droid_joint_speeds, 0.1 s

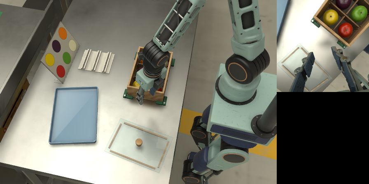R joints 31 18 52 140 -41 30 -93, 350 72 135, 10 -5 -99, -54 -84 -1, 53. Torso joints 435. Base. Camera 200 723 1174, 15 -53 -84, -96 -27 0

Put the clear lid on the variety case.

[-1.05, 0.04, -0.19, -0.01, -0.55, 0.07, 1.01, 0.62, 0.000, 0.000, 0.000, 0.00]
